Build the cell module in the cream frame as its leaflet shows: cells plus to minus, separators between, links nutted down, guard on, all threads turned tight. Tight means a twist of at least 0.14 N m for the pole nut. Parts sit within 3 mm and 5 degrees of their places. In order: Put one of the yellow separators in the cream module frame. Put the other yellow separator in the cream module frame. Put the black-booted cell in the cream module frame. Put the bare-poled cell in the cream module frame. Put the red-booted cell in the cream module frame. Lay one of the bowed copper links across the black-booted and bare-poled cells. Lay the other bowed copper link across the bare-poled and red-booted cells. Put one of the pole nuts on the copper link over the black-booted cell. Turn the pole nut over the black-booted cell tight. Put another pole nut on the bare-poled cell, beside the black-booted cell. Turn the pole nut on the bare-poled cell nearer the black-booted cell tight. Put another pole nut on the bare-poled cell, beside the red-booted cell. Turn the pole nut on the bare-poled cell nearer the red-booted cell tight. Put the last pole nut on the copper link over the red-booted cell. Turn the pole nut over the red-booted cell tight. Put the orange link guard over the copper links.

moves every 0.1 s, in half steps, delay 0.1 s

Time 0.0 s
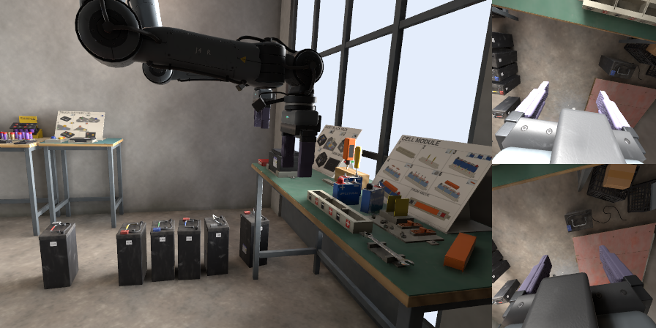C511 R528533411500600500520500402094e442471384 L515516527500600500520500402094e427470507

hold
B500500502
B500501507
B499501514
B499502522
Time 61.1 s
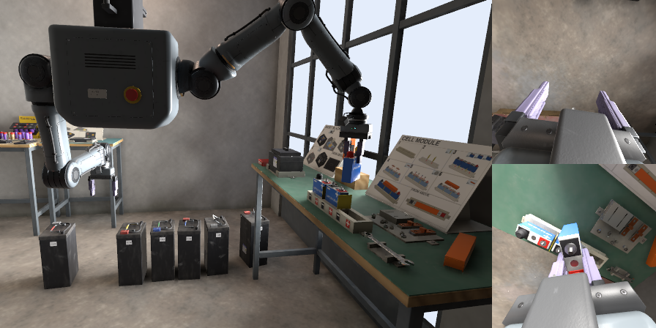C511 R594542498500600500586500449032e532427479 L334608593500600500600500506094e342561503

R481496412498432500500
R480496414498432500500
R482502416500432500500
R483508423500438500500
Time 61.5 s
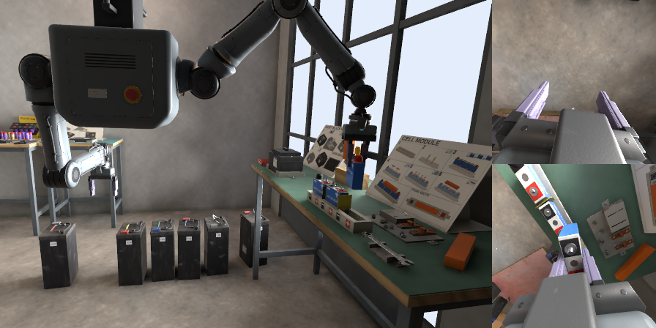C511 R589543479500600500600500499032e527422476 L334608593500600500600500506094e342561503

R488518448498460500500
R495526477498482500500
R501518496500492500500
R502502498500498500500
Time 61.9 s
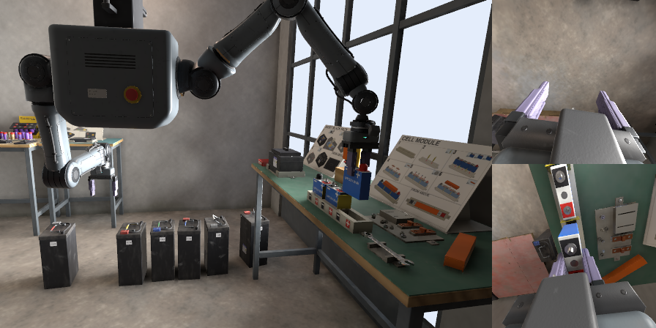C511 R587548472500600500598500520032e529424475 L334608593500600500600500506094e342561503

hold
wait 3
R502496500
hold
R502496500
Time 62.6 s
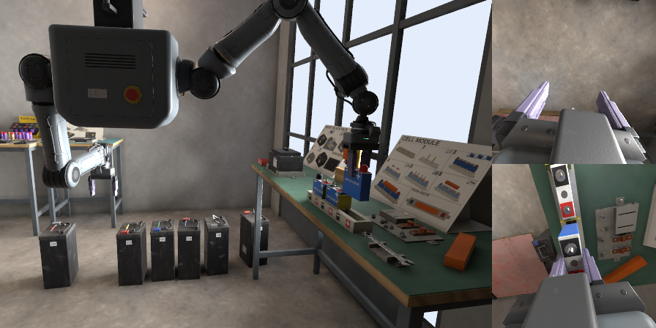C511 R587548472500600500598500520032e529424475 L334608593500600500600500506094e341561503

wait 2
R502504500
R502514502
R500532502
R500546500
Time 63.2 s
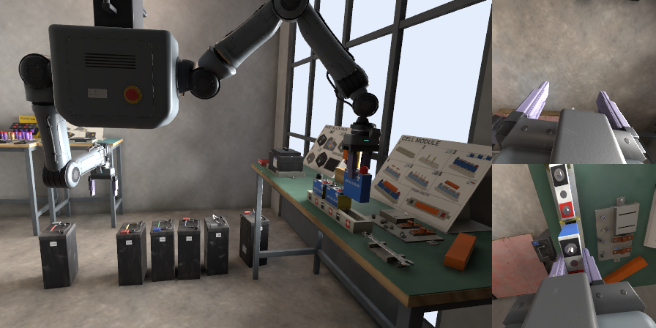C511 R588550472500600500598500520032e531427475 L334608593500600500600500506094e341561503

R500550498
R502546500
R502528500
R500510500
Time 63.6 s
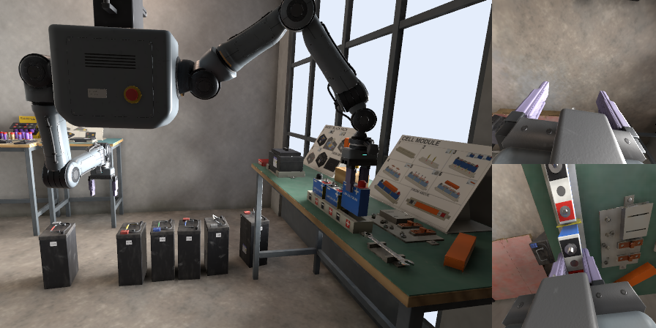C511 R588562472500600500598500520032e536433475 L334608593500600500600500506094e342561503

R502502498500500500500
R502502498
hold
hold
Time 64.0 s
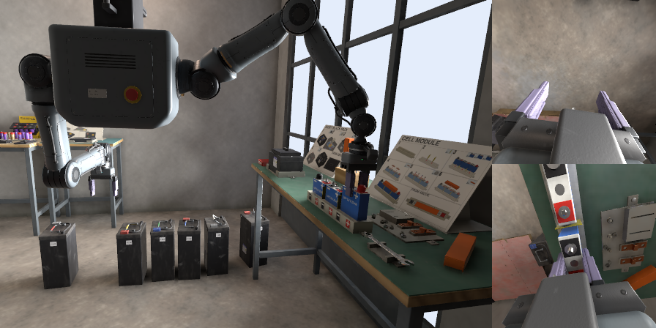C511 R587563472500600500598500520032e536434475 L334608593500600500600500506094e341561503

hold
R502518500
R502536500
R500530502
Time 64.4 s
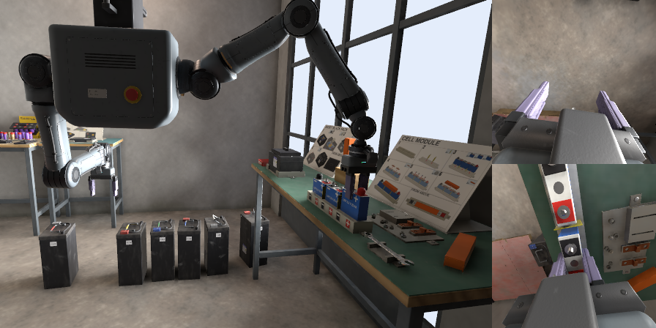C511 R587568472499600500598501520032e538438475 L334608593500600500600500506094e341561503

R502514500
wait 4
R502500500500500500512
hold
hold
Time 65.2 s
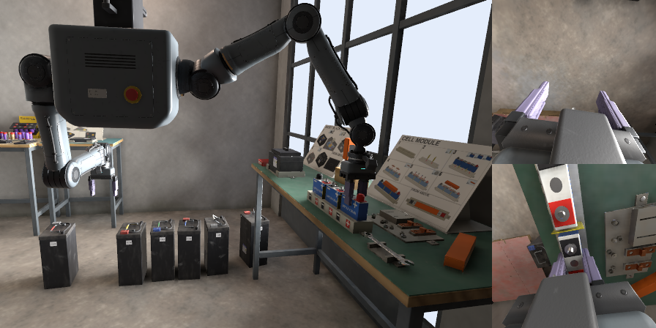C511 R587570472499600500598501520032e539439475 L334608593500600500600500506094e341561503

hold
hold
hold
hold
hold
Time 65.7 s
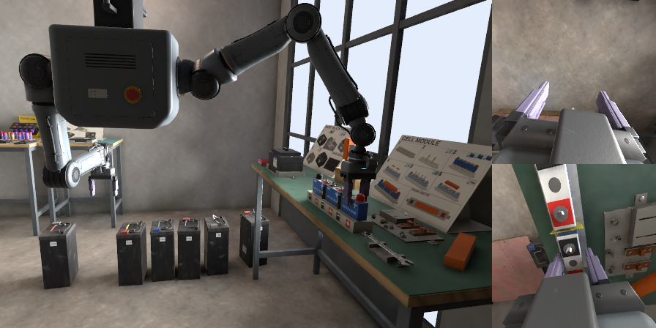C511 R588570472500600500598500520044e539439475 L334608593500600500600500506094e341561503

hold
hold
hold
R498500500
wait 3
R500484500
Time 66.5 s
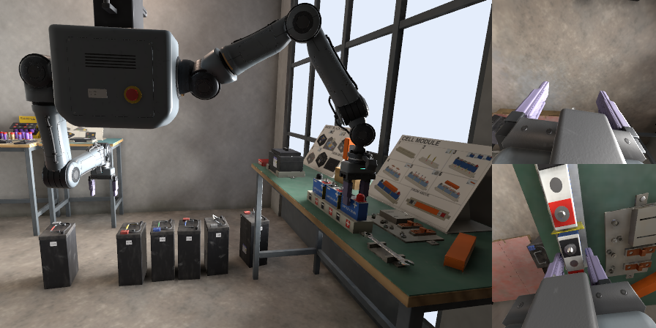C511 R587570472500600500598500520044e539439475 L334608593500600500600500506094e341561503

R500464500
R500446498e479462505
R500438500e475456506
R500448500e477464503
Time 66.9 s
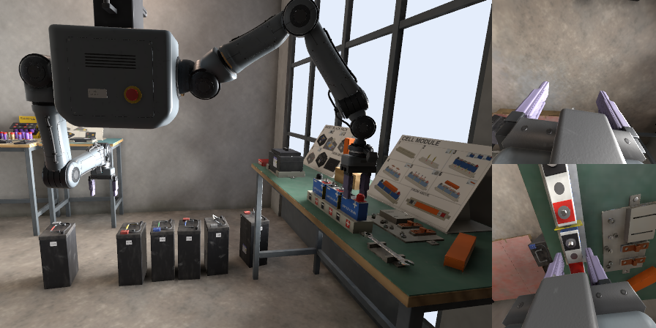C511 R587561472500600500598500520044e534431475 L334608593500600500600500506094e341561503

R500466500e484478502
R500484502e492490501
Re498496502
R500500500
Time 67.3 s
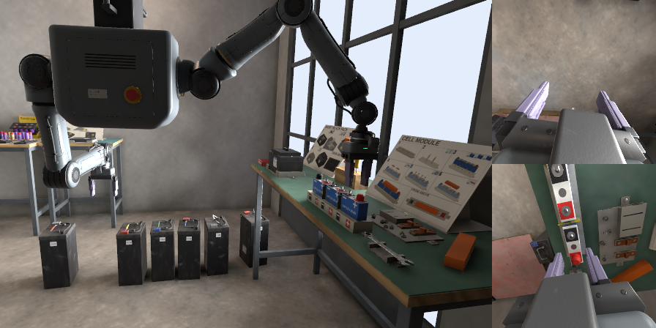C511 R587555472500600500598500520044e532428476 L334608593500600500600500506094e341561503

hold
B499500500
B492499500
B479497500
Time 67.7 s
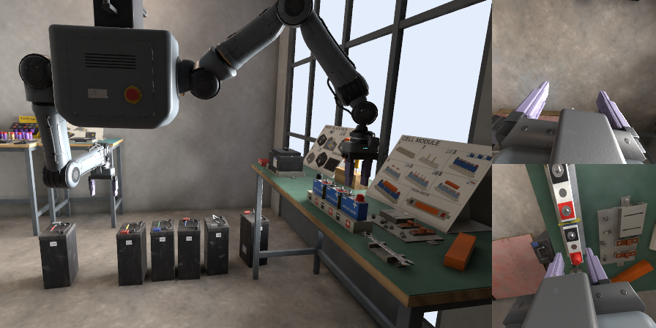C511 R587555472499600500598501520044e533428474 L334608593500600500600500506094e342561502

B464495499
B453494499
R501498492 B446493499
B444492499
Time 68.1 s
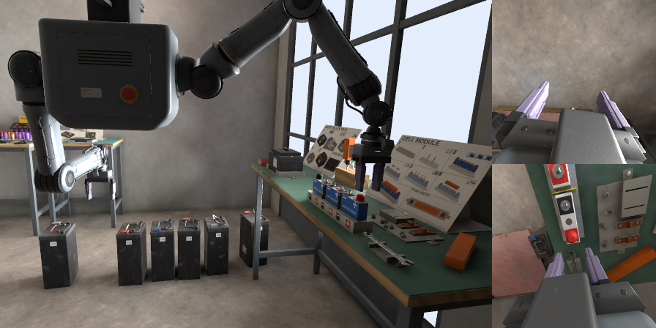C511 R591555451500600500598500519044e536428455 L338608573500600500600500506094e346561483

B446492499
B452493499
B462495499
B475497500
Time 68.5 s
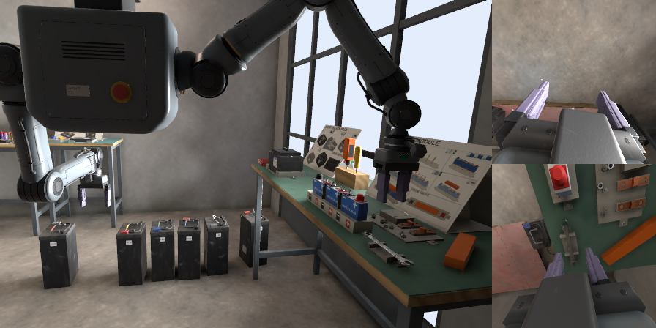C511 R596554428500600500598500519044e541428433 L343608551500600500600500506094e350561462

B489499500
hold
hold
hold
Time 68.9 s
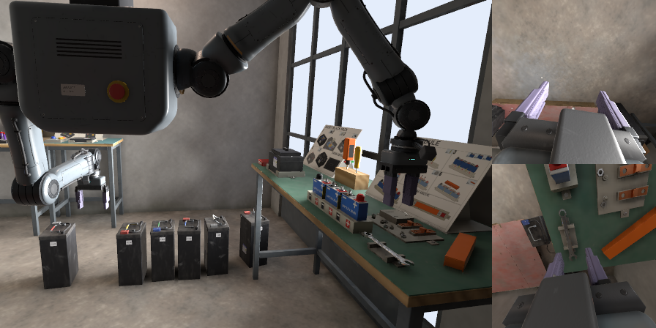C511 R596555427499600500598500519044e541428430 L343608550500600500600500506094e350561459

hold
hold
hold
hold
